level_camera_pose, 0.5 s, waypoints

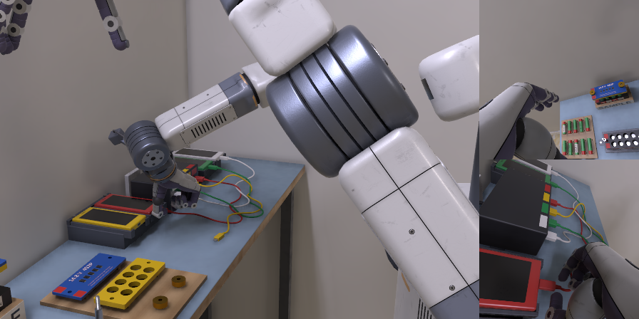R -148 504 1136, -16 98 12, 62 0 79, 8, tips 18 30 106, 18 63 108, 6 44 74, -10 40 65, -22 39 58. L -188 77 637, 0 100 0, 100 0 4, 96, tips 15 12 123, 21 -106 124, 4 -106 125, -13 -107 122, -28 -104 102. Base. Camera 1337, 0 32 95, 100 0 0
R463626534484598512562500579008t500500500i500500500m500500500r500500500l500500500 L453519409500600500600500504096t500500500i500500500m500500500r500500500l500500500 B500500500

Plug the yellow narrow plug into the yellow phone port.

R467619533483598510551500586008t500501500i500501500r500500501l501500502
